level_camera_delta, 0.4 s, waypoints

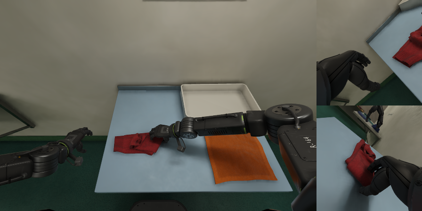R 2 650 296, -15 99 4, -95 -16 26, 52, tips 12 7 104, 18 71 106, 3 71 106, -11 72 102, -23 73 92. L -308 572 250, 2 98 17, -7 17 -98, 60, tips 13 -3 104, 18 -76 105, 3 -76 105, -11 -75 103, -22 -75 92. Base. Head 0 52. Camera 674, 0 78 62, 100 0 0

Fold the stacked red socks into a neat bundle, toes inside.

R500510500500501500501t500500500i500500500m500500500r500500500l500500500 L500500500500500500501t500500500i500500500m500500500r500500500l499497499 B500500500 E499500
